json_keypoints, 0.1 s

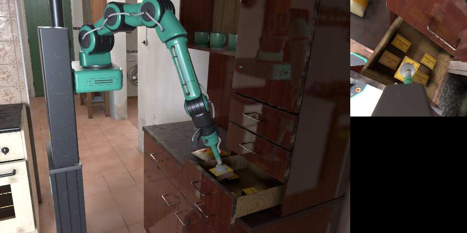R 392 -415 80, 42 -5 -90, 53 -80 29, 0. Camera -168 -1132 562, 43 85 -31, 90 -44 4
{"arm": {"points": [341.1, -408.4, 188.3, 386.5, -406.9, 76.8, 397.0, -422.9, 82.7]}}

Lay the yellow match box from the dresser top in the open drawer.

{"arm": {"points": [340.8, -410.8, 187.4, 387.5, -409.4, 76.4, 398.0, -425.3, 82.5]}}
